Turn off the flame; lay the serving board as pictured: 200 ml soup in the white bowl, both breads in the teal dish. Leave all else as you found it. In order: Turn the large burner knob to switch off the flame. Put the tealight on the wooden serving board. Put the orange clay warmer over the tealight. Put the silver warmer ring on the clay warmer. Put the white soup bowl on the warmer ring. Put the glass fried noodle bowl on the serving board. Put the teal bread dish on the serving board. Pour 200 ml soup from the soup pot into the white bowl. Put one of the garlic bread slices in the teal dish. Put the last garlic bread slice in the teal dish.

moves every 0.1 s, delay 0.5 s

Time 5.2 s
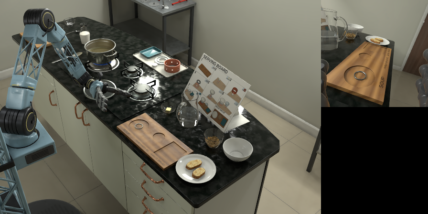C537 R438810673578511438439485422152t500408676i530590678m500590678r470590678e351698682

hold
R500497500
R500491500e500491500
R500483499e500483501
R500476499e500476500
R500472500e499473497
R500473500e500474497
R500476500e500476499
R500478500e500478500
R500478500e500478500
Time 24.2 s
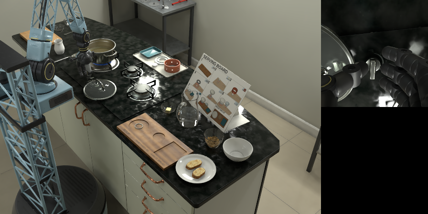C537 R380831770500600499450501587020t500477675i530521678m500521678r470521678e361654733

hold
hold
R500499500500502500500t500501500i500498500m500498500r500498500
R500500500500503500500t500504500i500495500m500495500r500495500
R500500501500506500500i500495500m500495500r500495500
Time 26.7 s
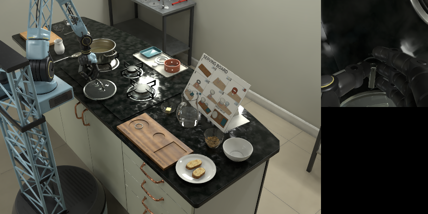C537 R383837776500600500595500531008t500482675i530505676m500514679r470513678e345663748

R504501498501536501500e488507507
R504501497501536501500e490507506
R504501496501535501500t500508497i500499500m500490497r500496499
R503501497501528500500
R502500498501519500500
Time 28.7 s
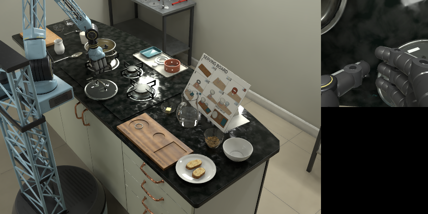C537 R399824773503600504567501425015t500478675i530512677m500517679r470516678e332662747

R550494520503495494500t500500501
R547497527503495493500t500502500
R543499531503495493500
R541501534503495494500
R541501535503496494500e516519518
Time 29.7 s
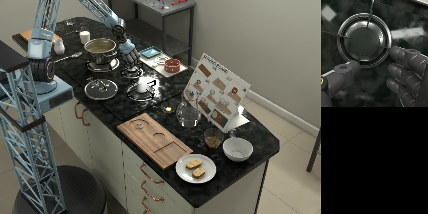C537 R452817791519597517579496439047t500463676i530534678m500534678r470534678e360670755

R538502535503496494500e518523514
R531501529503496495500
R523501521502497496500
R512500511502499497500
R504500504
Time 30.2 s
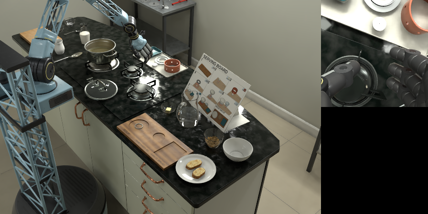C537 R471818808526594522583490445047t500463676i530534678m500534678r470534678e368679761

hold
hold
R500502502500503501500
R501504503499507503500
R502507504498511505500
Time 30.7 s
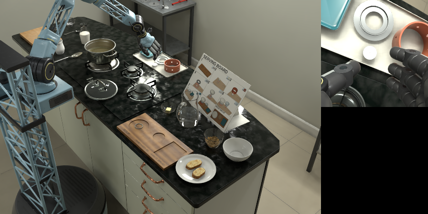C537 R484819819531591526585486448047t500463676i530534678m500534678r470534678e375687766

R503510503497515506500
R503510504498516507500
R503510505498517507500
R504510505498517507500
R504511505497516507500
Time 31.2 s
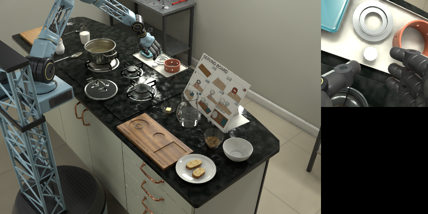C537 R484820820530593522580488441047t500463676i530534678m500534678r470534678e374692770

R504510504497516507500
R504510503498516507500
R504510504498517507500
R504510505498517507500
R504511504498516507500e516528506
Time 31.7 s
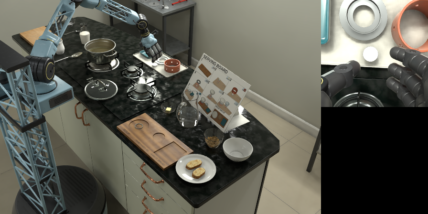C537 R485825822523597510561494421047t500463676i530534678m500534678r470534678e373706779

R504511503498516507500
R504510504498516508500
R504510504498516507500
R504513502499512506500
R502516502499508504500
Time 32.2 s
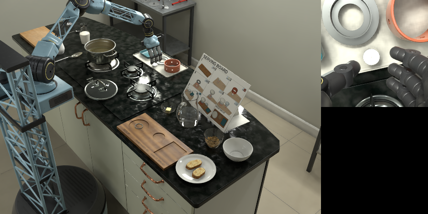C537 R487830824514599501538496407047t500463676i530534678m500534678r470534678e378717782

R501517501500504502500
R500516500
R500509499
hold
hold
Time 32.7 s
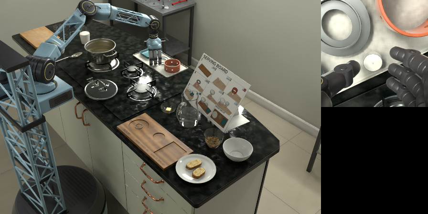C537 R489835825502600495513495401047t500463676i530534678m500534678r470534678e387729783

hold
R501502499
hold
R501503499
hold
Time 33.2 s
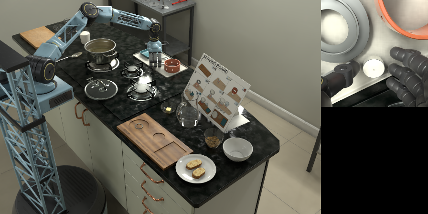C537 R489840826501600496511496401047t500464676i530534678m500534678r470534678e389733783

hold
Rt500503500i500496500m500496500r500496500
Rt500507500i500494500m500495500r500494500
Rt500510500m500495500
Rt500505500i500494500m500495500r500494500
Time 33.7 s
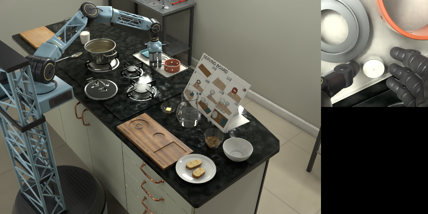C537 R489840825501600496511496401047t500464676i530534678m500534678r470534678e390732782

Rt500505500i500495500m500495500r500494499
Rt500501500i500499500m500499500r500498499
Rt500507498i500498499m500497499r500496498
Rt500514496i500495498m500494498r500493498
Rt500518494i500493497m500491497r500491497
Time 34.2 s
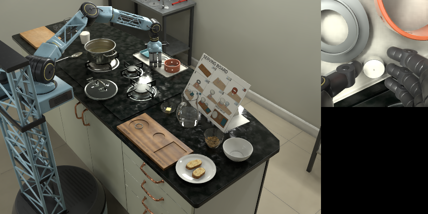C537 R489840825501600496511496401036t500469676i530528678m500529678r470530679e390732782

R501502500t500515495m500490497r500491498
Rt500513496i500495499m500485496r500491498
Rm500483496r500492499
hold
Rm500482496
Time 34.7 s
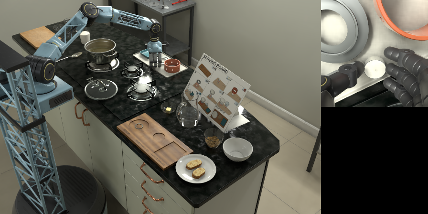C537 R489841825500600496511496401032t500474674i530521677m500530678r470527677e390733782

hold
R500496502t500510497
R500487503t500509498i500501501m500483496r500494499
R500478495502500499500r500496499
R500474479t500507498m500487497r500497499e490475498
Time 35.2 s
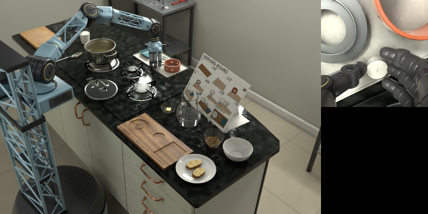C537 R489841825500600495511495401032t500476674i530516675m500531679r470525677e390733782

R500476461501501500500t500503499i500503500m500490497r500502500
R501481452500502500500t500499500i500505501m500493498r500504501
R501484448499502500500i500505501
R500485446499502500500m500492498
R500485446499502500500t500505499i500501500m500491498r500499500e497473490
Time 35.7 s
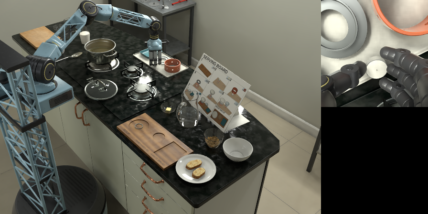C537 R489834822501600497511497401032t500475675i530517676m500531679r470520676e387727782

R501484445499502500500t500508498i500498500m500490498e498476490
R501484445499502501500t500511497i500497499m500490497r500497499e499478489
R501485446499502501500t500511497i500496499m500489497r500497499
R500486446499502500500t500511497m500488497r500497499
R499488446499502500500i500498500m500487497
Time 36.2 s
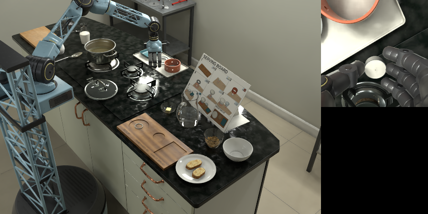C537 R489825796501600497508497400034t500472676i530522677m500529678r470524677e384710777

R498489445499502500500t500509497m500488497
R498491444499502500500t500507498m500489497
R497493444499502500500t500504499i500502501m500490498r500502501e506485487
R496495445499502501500t500502500i500503501m500491498r500503501
R495498445499502501500t500501500i500503501m500492498r500503501
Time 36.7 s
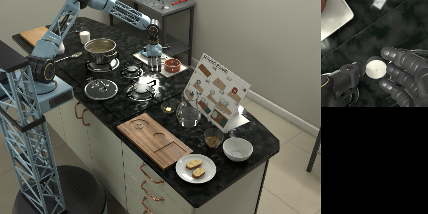C537 R489818768501600498504497400032t500474675i530518676m500530679r470520676e384698770

R494500444499502500500t500501500i500503501r500503501
R492502444499502500500m500493498
R491504445499502500500e512492486
R491507446499502500500e514495487
R490509446499502500500
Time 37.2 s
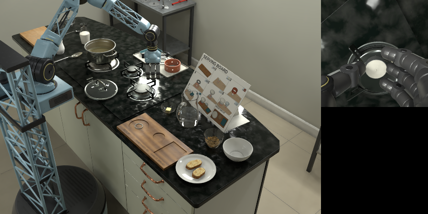C537 R487815743500600497501497400033t500473676i530520677m500530679r470522677e387690764

R489511446499502500500
R488513446499502500500
R488513447500502501500e522498481
R487513448500502501500
R488513447499502500500
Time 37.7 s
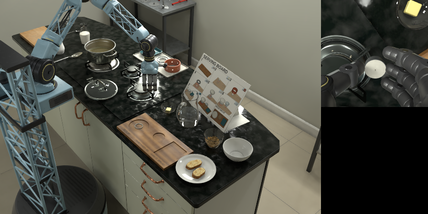C537 R483817715501600497498497400034t500472676i530522678m500529678r470524678e393684755

R488513447499502500500
R488513447499502500500
R488514448500502500500t500504499m500493499e527503474
R488512454500502500500r500499500
R491509463
